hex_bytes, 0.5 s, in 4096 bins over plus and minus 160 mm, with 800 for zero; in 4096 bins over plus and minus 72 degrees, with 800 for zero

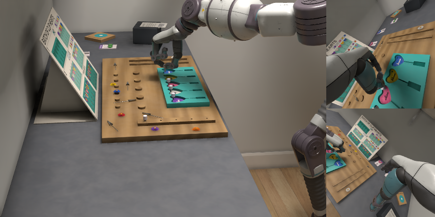R -13 413 2168, 0 100 0, -88 0 -47, 119, tips 21 -14 152, 30 130 154, 6 130 155. L -1 623 1799, -13 99 -8, 82 6 -56, 0, tips 24 -43 133, 27 -71 135, 9 -56 79. Camera 696, 0 40 92, 100 0 0

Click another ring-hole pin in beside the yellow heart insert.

80180180080080080000080080080080080080080080080093979792C800800800FFF800800800800800800800800800
